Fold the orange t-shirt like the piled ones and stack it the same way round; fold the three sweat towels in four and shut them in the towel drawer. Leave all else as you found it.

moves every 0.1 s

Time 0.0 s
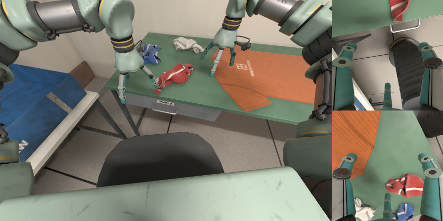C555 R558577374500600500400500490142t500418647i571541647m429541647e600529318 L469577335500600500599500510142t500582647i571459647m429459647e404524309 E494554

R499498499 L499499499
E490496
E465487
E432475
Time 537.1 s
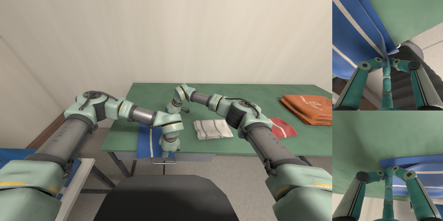C542 R503636382469594515443494418000t500492643i508498643m498504642e569571322 L502636321497600506600503499000t500511644i506497643m496495641e436562324 E500542

R502505499 L501503499
hold
hold
R500499499
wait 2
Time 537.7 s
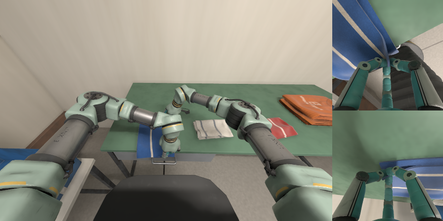C542 R503637382469594515443494418000t500492643i508498643m498504642e569572322 L503637321497600506600503499000t500511644i506497643m496495641e437562324 E500542

hold
Rm526482473
Rt500517487i473491479m520485481 Lt500481487i477513479m520514482
Rt500500498i493502495m501497497 L500499499t500498497i496502495m501504497
R501498499t500483503i512513503m482507504 Lt500513502i514492503m483493504
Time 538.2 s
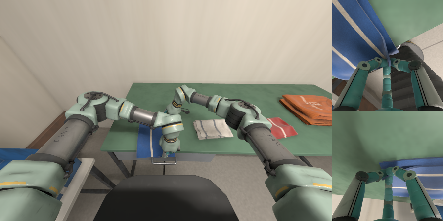C542 R503637382469594515443494418000t500491643i509497643m496505642e569572322 L503637321497600506600503499002t500512644i507497643m496495641e437562324 E500542

Rt500480503i516517504m478510505 Lt500516503i518489504m479491505
Rt500482503i518518504m478510504 Lt500516503i518489504m479490505
Rt500493501i509508502m490505502 Lt500507502i509495502m491495503
Ri502502501m498501501 Lt500501500
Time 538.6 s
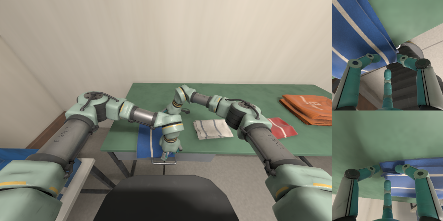C542 R503637382469594515443494418043t500471646i525515646m474515646e569572322 L503637321497600506600503499042t500529647i524486646m475486646e437563324 E500542

Rt500501500 Lt500499500m501500500
Ri499499500m502499500
L500499499i499500500
L501499499
R501498498
L501499499
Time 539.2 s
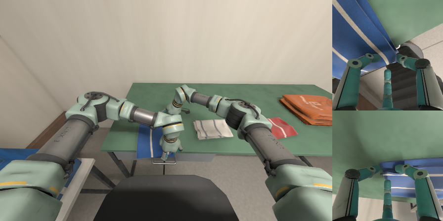C542 R503637382469594515442494418040t500472646i524514647m476514647e569572322 L503637321497600506600503499040t500528647i524486647m476486646e437563324 E500542

R502498498 L501499499
R502497499 L502499499
R503497499 L502498499
R504497499 L504498499
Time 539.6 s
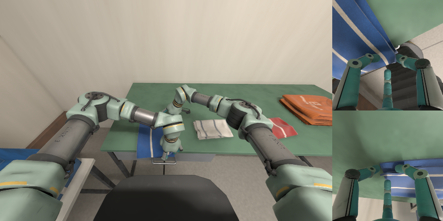C542 R504637382469594515442494418040t500472646i524514647m476514647e570572322 L503637321497600506600503499040t500528647i524486647m476486646e438563324 E500542

R506498498 L507498499
R510498498 L511498498
R514498498 L515498498
R517498498 L519498498
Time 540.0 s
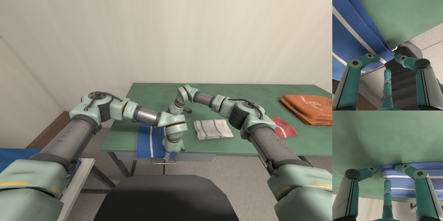C542 R507636382469594515442494418040t500472646i524514647m476514647e573571322 L507637321497600506600503499040t500528647i524486647m476486646e441563325 E500542

R519497498 L521498499
R520497499 L521498499
R520497499 L520498499
R518497499 L516497498
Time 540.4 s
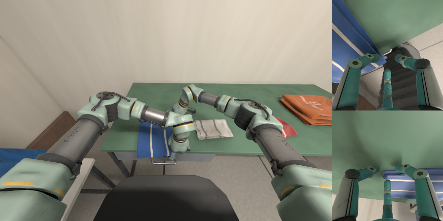C542 R513636382469594515442494418040t500472646i524514647m476514647e577571320 L513637321496600506600504499040t500528647i524486647m476486646e447563325 E500542

R516497498 L512496498
R514493497500499500500 L507493500501500499500e503501500
R511488496501497499500 L503488501502500498500
R509481495 L500481503503500497500
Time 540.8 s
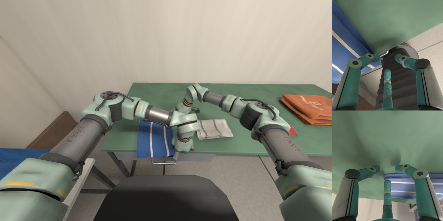C542 R518634382469594515443494418040t500472646i524514647m476514647e582570319 L517635321497600507600503499040t500528647i524486647m476486646e450562325 E500542

R508475494501497499500 L498473504503500496500
R507470493501496499500 L498468506503500496500
R506467492501496499500 L498466506503500496500
R505469492501496499500 L498469506503500496500
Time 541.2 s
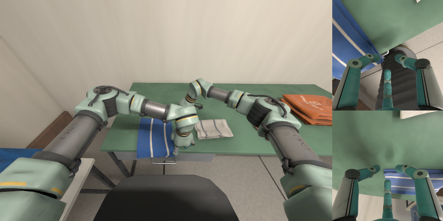C542 R521626380469594515447496415040t500472646i524514647m476514647e586564319 L517626324501599510600499499040t500528647i524486647m476486646e447556325 E500542

R504474494501496500500 L499473505503500497500
R503482495 L499481503502500497500
R501490497
hold
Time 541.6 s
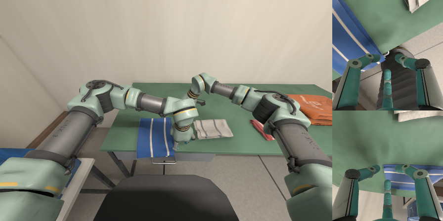C542 R522619379469594515450497414040t500472646i524514647m476514647e588561318 L517619325505599513600495499040t500528647i524486647m476486646e445552325 E500542

hold
R499498499
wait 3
R499498499
hold
hold
R499497499 L499498499
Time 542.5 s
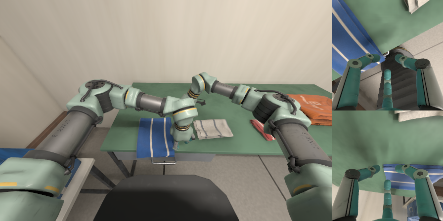C542 R522619379469594514450497414040t500472646i524514647m476514647e588560318 L517619325505599513600495499040t500528647i524486647m476486646e444552325 E500542

R499492499e497493501 L499493499e500496500
R499484499e496486501 L499484499e500488500
R499474499e496477501 L499474499e500478500
R499467498e497471501 L499467499e500471500
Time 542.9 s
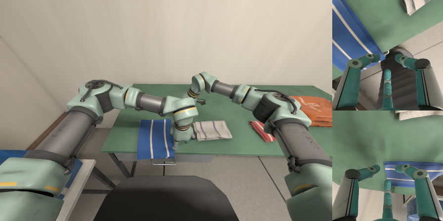C542 R522618379469594515450497414040t500472646i524514647m476514647e588561318 L517618325505599513600495499040t500528647i524486647m476486646e444553325 E500542

R499464498e497468501 L499464498e500468500
R499464498e497468501 L499464499e500468500
R499465499e496469502 L499466499e500469500
R499470499e496473501 L499471499e500473500
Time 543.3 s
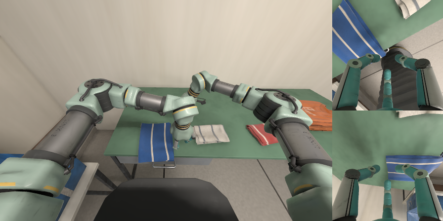C542 R522617379469594515450497414040t500472646i524514647m476514647e588560318 L517617325505599513600495499040t500528647i524486647m476486646e444552325 E500542

R499474499e496475501 L499474499e500476500
R499480498e496480501 L499480499e500480500
Re497487501 Le500488500
hold
